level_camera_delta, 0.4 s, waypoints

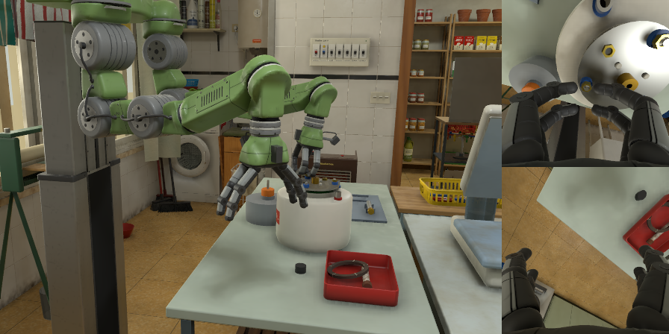R 28 275 870, 0 100 1, 87 0 50, 126, tips 19 -85 140, 18 85 140, -18 85 140, -18 -85 140. L 158 316 1339, -19 98 -3, 17 0 -99, 20, tips 18 18 131, 18 -18 130, -18 -18 131, -18 17 130. Base. Camera 503, 0 21 98, 100 -1 0

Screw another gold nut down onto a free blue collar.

R500500500t500500500i500500500m500500500r500500501 L509500487500394500501t500500500i500499500m500500500r500500500 B500500500
